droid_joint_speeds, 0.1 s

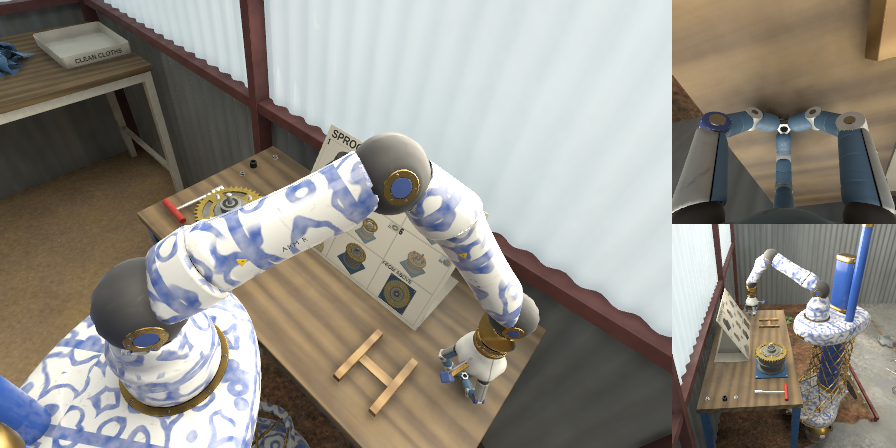R joints 60 59 -23 87 32 40 -107, 195 -508 1, 1 -1 -100, 98 17 1, 12, tips 0 -14 132, 12 7 132, -12 6 132. Torso joints 575. Base. Camera -161 -244 756, 69 5 -72, 15 -99 7

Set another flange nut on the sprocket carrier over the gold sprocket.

[-0.05, -0.29, -0.02, 0.26, -0.04, -0.06, 0.00, 1.00, 0.000, 0.000, 0.000, 0.000, 0.000, 0.000, 0.000, 0.000, 0.000, -0.002, 0.000, 0.000, 0.00]
